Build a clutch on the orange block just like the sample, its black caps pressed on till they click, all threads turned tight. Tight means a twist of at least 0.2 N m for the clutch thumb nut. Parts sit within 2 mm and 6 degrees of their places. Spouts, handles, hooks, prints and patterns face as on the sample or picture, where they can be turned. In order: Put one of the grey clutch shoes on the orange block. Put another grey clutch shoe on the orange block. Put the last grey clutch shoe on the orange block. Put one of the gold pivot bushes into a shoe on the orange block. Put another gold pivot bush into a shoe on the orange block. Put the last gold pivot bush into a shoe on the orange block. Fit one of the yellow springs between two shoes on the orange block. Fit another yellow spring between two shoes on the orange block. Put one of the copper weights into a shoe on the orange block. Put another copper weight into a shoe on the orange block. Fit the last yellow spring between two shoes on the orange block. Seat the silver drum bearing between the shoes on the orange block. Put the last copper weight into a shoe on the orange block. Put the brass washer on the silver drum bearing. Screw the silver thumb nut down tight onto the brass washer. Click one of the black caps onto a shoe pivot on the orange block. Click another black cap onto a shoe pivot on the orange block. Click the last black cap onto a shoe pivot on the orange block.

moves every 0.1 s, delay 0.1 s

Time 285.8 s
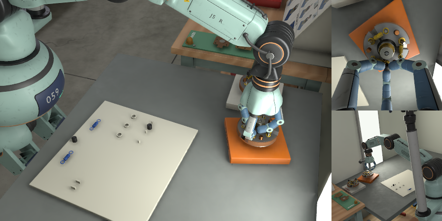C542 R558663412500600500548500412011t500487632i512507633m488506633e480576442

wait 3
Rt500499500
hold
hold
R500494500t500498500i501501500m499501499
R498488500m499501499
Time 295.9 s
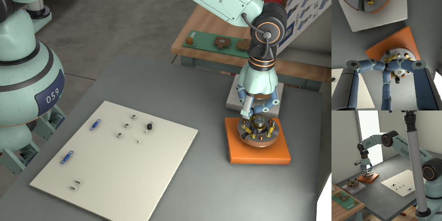C542 R559661428500600500549500413009t500487631i511506631m490506631e480568450

R500503500t500504498i495497497m504496497
R500504500
R500504500
R500503500
hold
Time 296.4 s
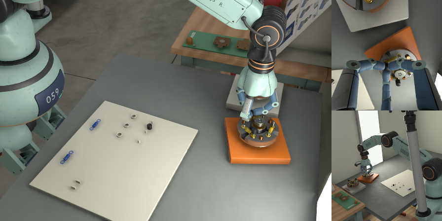C542 R559663428500600500549500413009t500487631i511506632m489505632e481569450

hold
hold
Rt500502499i497498499m502498499
Rt500501500i499500500m501500500
Rt500498500i502501500m498501500
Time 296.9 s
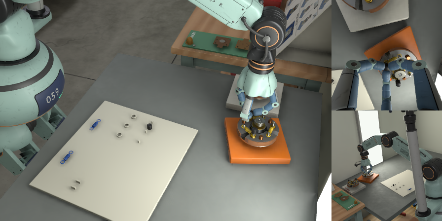C542 R559663428500600500549500413010t500487632i511506632m489505632e481569450

Rt500498500
hold
hold
hold
Rm499501500
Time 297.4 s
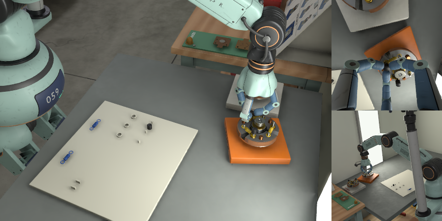C542 R559663428500600500549500413014t500485632i513507632m487506632e481569450

Ri501501500
Rt500499501
Ri501501501m499501501
R500498500
R500494500
R500492500
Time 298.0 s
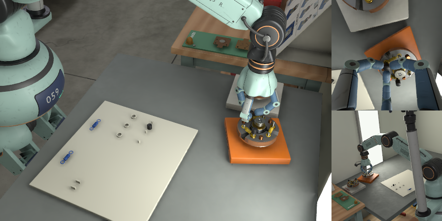C542 R559662428500600500549500413016t500484633i514508633m486507632e480569450

R500493500m500501500
R500495500
hold
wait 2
Rt500505500i495498500m504497500
hold
